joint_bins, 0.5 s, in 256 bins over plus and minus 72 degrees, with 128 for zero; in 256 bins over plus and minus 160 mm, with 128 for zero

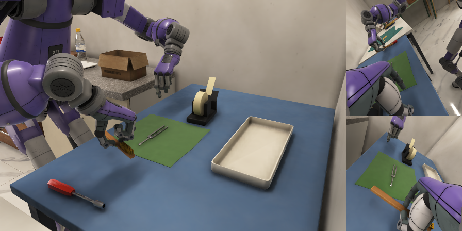R joints 53 45 -33 113 73 -74 -32, 436 -133 63, 0 -1 -100, 29 96 -1, 2, tips 18 33 107, 19 57 109, 6 44 63, -10 43 56. L joints 11 63 2 130 88 -70 -50, 315 227 72, 0 0 -100, -18 98 0, 24, tips 15 -19 124, 15 -74 125, 6 -44 74, -10 -40 66. Torso joints 414. Base. Camera 848 -525 396, -49 76 -42, 84 54 0

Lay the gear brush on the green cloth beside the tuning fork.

120 105 120 149 63 115 204 0 128 128 128 128 128 128 128 128 128 128 128 128 128 128 128 128 128 128 128 65 128 128 128 128 128 128 128 128 128 128 128 128 128 128 128 128
